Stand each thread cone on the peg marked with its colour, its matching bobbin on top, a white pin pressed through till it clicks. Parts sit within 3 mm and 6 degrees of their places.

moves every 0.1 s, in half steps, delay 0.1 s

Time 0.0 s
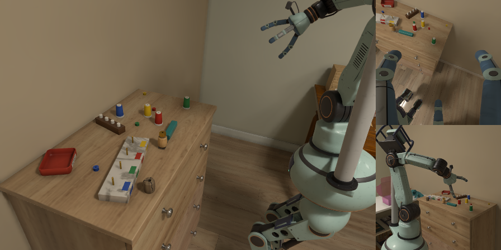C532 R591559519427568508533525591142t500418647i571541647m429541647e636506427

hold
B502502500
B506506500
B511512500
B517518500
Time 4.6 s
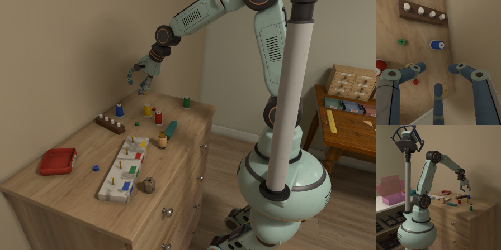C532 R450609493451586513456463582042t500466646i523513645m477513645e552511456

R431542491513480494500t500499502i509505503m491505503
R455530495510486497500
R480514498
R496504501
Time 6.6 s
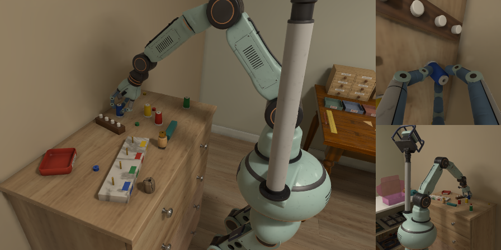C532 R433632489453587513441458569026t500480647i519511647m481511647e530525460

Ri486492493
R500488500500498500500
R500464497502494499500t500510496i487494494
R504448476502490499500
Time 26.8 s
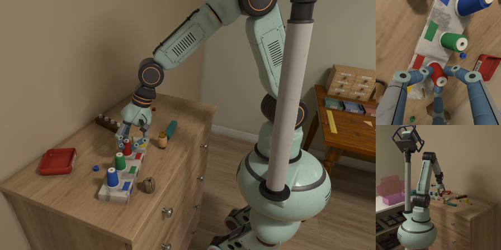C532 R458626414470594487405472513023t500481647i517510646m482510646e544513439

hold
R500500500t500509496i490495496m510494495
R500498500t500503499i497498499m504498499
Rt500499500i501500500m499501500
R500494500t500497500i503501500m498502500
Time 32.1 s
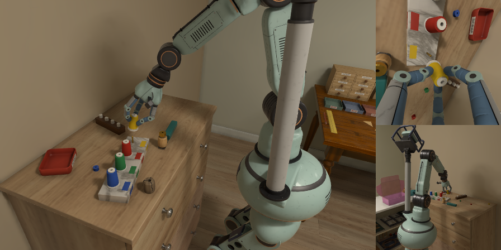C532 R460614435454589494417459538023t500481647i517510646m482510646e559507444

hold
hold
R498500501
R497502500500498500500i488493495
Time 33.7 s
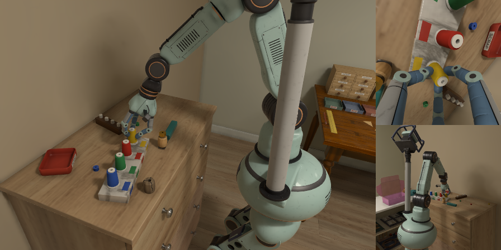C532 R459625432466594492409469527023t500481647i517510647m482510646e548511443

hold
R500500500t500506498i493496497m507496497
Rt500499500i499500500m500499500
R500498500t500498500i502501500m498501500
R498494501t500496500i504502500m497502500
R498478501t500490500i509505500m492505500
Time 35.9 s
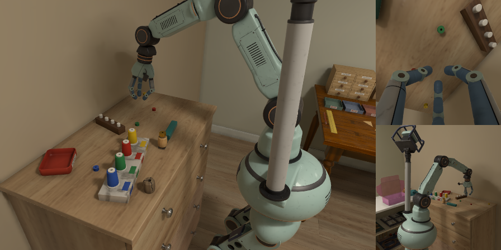C532 R454619497486599496404487526027t500478647i519511647m481511647e536521464

R492522602503500495500
R492524602504500492500
R490524600504500492500
R492524599504500492500
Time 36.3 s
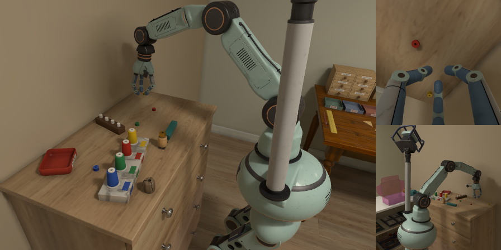C532 R452625522492600497404493526027t500478647i519511647m481511647e527536478

R492524599504500492500
R490528600502502493500
R491530594503502495500
R494530569503500495500
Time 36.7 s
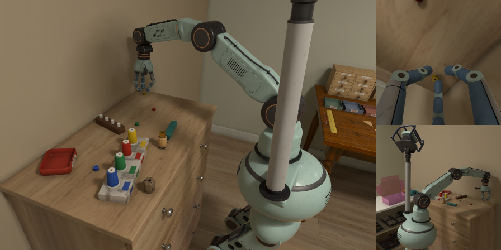C532 R451631544498600499404499526027t500478647i519511647m481511647e520557491

R497526538
R498516517
hold
hold
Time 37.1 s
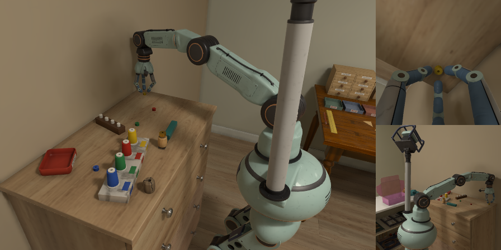C532 R450635549500600499403500526027t500478647i519511647m481511647e518565494

hold
R498510501502500499500
R498520501t500501500i499499500m501500500
R498522501t500504499i495497498m506497498
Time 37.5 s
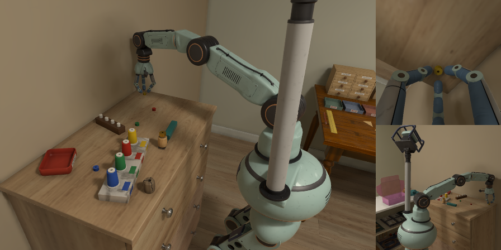C532 R450637549500600500403500526027t500478647i519511647m481511647e518566494

R500518500t500505500i496498500m504498500
R500512500t500505500i496498500m504498500
Rt500504501i497498501m503498501
R500502500t500505500i496498500m504498500
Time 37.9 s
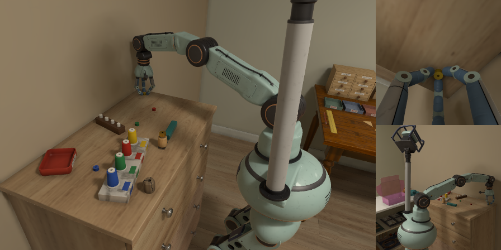C532 R450640549500600500403500526017t500484646i515509646m485509646e518567495

Rt500501499i498499499m502499499
Rt500505497i493496496m507496496
Rt500509495i488493493m512493493
R500498500t500510495i487493492m513493492
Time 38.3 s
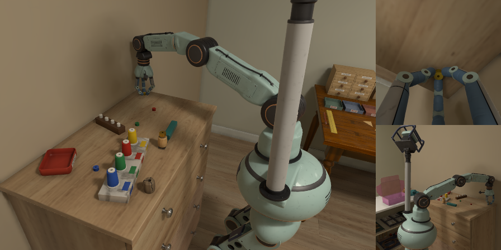C532 R450640549500600500403500526013t500486646i513507646m487507646e518567495

R500478497i488493493m512493493
R500460487
R502458455
R506464418
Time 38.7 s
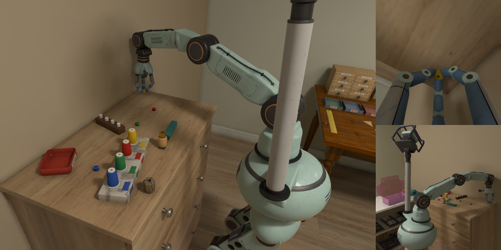C532 R450634545500600500403500526012t500486646i513507646m488507646e519559492

R508468398
R508474398
R508480401
R508482401
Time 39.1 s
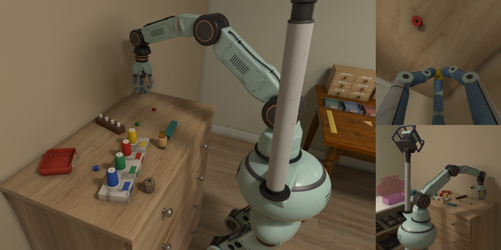C532 R452628525500600501403499526012t500486646i513507646m488507646e522543481

R507482400
R507482397
R508482398
R507482400
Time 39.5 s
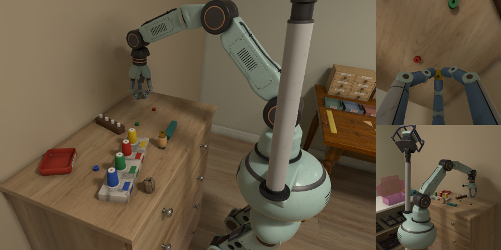C532 R453624503500600501403499526012t500486646i513507646m488507646e527531469

R507484400
R507484397
R507484397497500500500
R506484398
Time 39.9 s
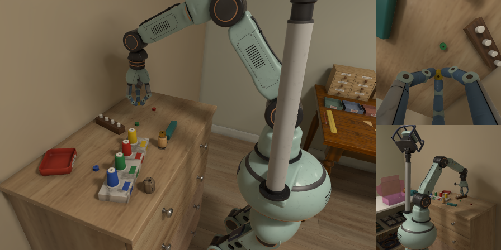C532 R455620480500600501403499526012t500486646i513507646m488507646e532523459

R507484400
R508486398
R508486398
R507486400
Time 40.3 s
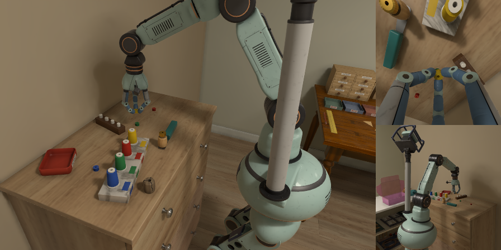C532 R457617455500600501403499526012t500486646i513507646m488507646e537518448

R507486400
R508486404
R506488424
R503492449
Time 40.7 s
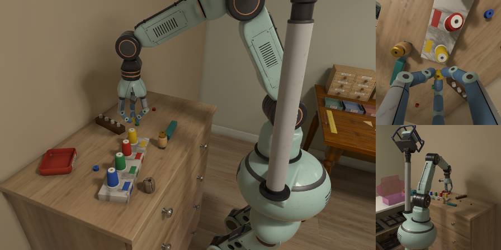C532 R459614437500600501403499526012t500486646i513507646m488507646e539516443

R501496476
hold
Rm511492494
hold
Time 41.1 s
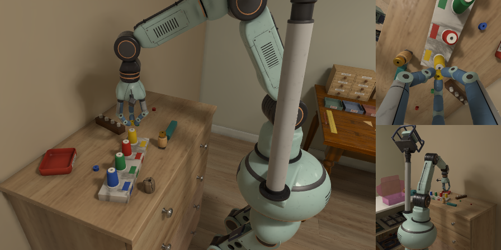C532 R459613432500600500403500526012t500486646i513507646m488507646e539516441

R498504501
R496516501
R496528501
R496526501
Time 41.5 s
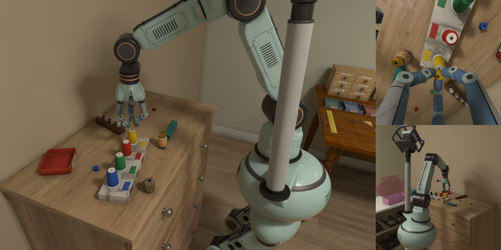C532 R458616432500600500403500526012t500486646i512507646m487507646e538516441

R498516501t500507496i492495495m509495495
R500510500t500502499i497498499m503498499
Rt500499500i501501500m499500500
Rt500497500i503502500m497502500
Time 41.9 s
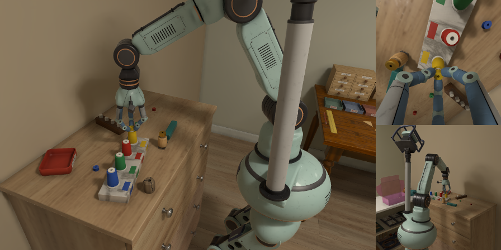C532 R458619432500600500403500526013t500485646i513507646m487507646e536517441

Rt500495500i504503500m496502500
hold
Rm497502500
R501496502t500498500i502501500
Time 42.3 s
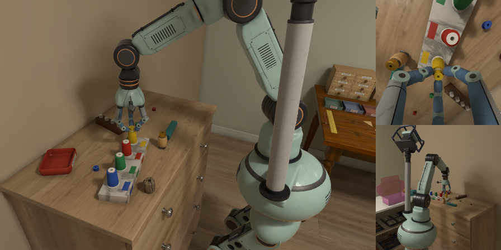C532 R458619432500600500403500526023t500480646i517510646m483509646e536517441

R501478502m498502500
R501462507i502501501
R504470540t500499501
R510488577
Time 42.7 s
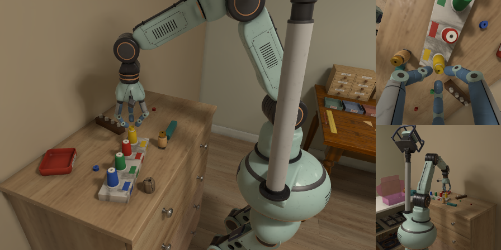C532 R458614434500600500403500526026t500479646i518511646m481511646e538516441

R512506592
R512516595
R511522594
R512526595
